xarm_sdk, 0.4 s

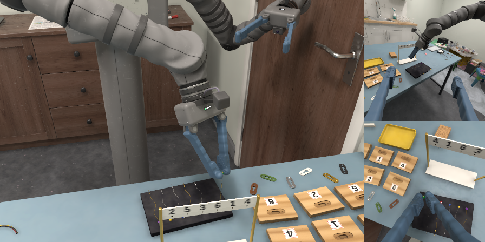R 641 97 908, 44 15 -89, 33 -95 0, 4. L 351 346 1065, 57 -78 -26, -80 -60 1, 124. Camera 1124 -150 1379, -80 27 -54, 33 95 -1
right.set_servo_cartesian([640.8, 96.6, 908.1, -180.0, -27.7, 19.1])
right.set_gripper_position(30)
left.set_servo_cartesian([351.2, 345.6, 1065.0, 177.0, -75.0, -50.4])
left.set_gripper_position(850)

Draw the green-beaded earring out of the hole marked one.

right.set_servo_cartesian([618.3, 97.7, 882.0, -179.8, -25.1, 19.0])
right.set_gripper_position(11)
left.set_servo_cartesian([351.2, 345.6, 1065.0, 177.0, -75.1, -50.4])
